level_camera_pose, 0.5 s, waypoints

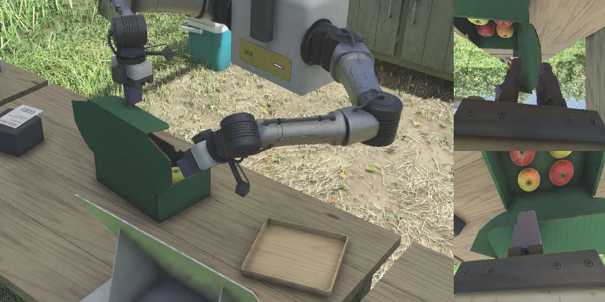R -215 793 1488, 0 100 0, 70 0 -71, 0. L -68 838 1261, -61 69 40, -65 -15 -74, 24. Base. Camera 1846, 1 54 84, 100 -1 0
R446698622500600500570500429000 L483709565439569540435485426024 B500500500

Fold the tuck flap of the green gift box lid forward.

R433689609500600500570500429000
